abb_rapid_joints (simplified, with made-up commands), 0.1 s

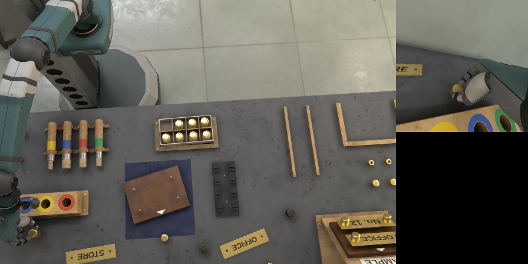R joints 102 53 50 37 27, -73 -769 49, 25 -16 -96, -55 -84 0, 12, tips 15 26 124, 15 64 125, 7 44 69. Torso joints 477. Base. Camera 436 -795 1207, 2 27 -96, 100 -6 1
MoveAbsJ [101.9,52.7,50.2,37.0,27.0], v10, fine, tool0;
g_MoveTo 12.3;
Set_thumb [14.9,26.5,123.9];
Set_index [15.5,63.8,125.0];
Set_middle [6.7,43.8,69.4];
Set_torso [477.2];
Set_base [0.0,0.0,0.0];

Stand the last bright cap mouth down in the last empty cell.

MoveAbsJ [101.9,52.0,45.9,41.9,27.0], v200, fine, tool0;
g_MoveTo 0.0;
Set_thumb [15.2,32.3,122.5];
Set_index [16.2,58.3,123.7];
Set_middle [6.7,43.8,67.0];
